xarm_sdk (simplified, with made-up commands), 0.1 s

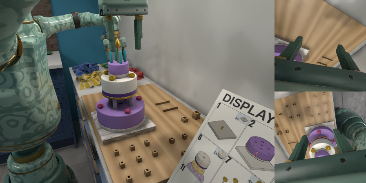R 376 -265 353, 0 -7 -100, -100 -10 0, 60. L 451 194 193, 5 -18 -98, 94 34 -1, 80. Base. Camera 256 -721 431, 29 87 -40, 95 -32 -1
right.set_servo_cartesian([376.3, -264.8, 353.1, 179.8, -3.9, -84.4])
right.set_gripper_position(460)
left.set_servo_cartesian([451.5, 194.3, 192.7, -179.3, 10.6, 109.8])
left.set_gripper_position(621)
base.move(0.0, 0.0, 0.0)

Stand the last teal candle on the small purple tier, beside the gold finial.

right.set_servo_cartesian([375.8, -265.3, 351.3, 179.7, -4.3, -84.5])
left.set_servo_cartesian([451.5, 194.5, 192.7, -179.4, 10.6, 109.8])
base.move(-0.1, 0.0, 0.0)
